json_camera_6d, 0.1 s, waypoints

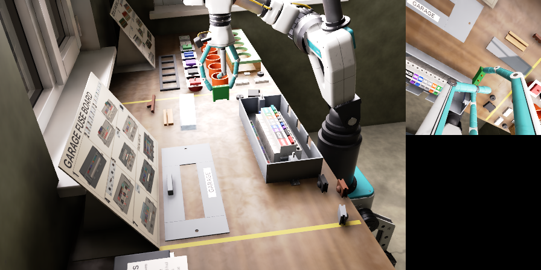R 59 -145 1142, 5 83 56, -15 -55 82, 59, tips 0 39 171, 30 17 200, -29 17 201. Base. Camera 666, -6 -83 -56
{"arm": {"position": [0.059, -0.145, 1.142], "rotation": [-0.987, 0.127, -0.098, -0.152, -0.547, 0.824], "gripper": 0.059, "thumb": [0.000, 0.039, 0.171], "index": [0.030, 0.017, 0.200], "middle": [-0.029, 0.017, 0.201]}, "base": [0.000, 0.000, 0.000]}

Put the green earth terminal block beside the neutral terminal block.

{"arm": {"position": [0.145, -0.144, 1.144], "rotation": [-0.982, 0.150, -0.118, -0.181, -0.545, 0.818], "gripper": 0.044, "thumb": [0.000, 0.039, 0.171], "index": [0.017, 0.015, 0.198], "middle": [-0.016, 0.016, 0.198]}, "base": [0.000, 0.001, 0.000]}
